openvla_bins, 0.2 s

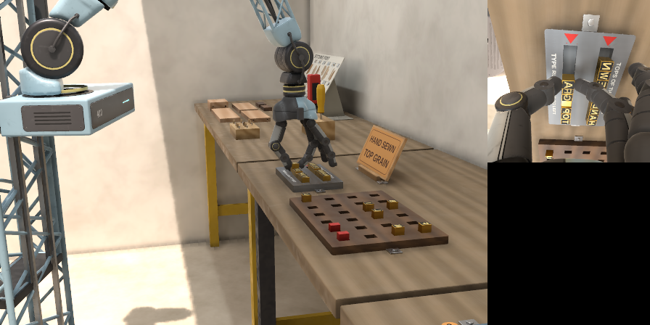R 140 -6 1577, 4 97 23, 98 -8 17, 15, tips 0 -21 176, 30 95 176, 0 17 178, -30 96 176. Camera 402, -3 -97 -23

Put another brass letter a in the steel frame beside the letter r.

128 131 128 128 128 128 1 128 128 128 128 128 128 128 128 128 128 128 128
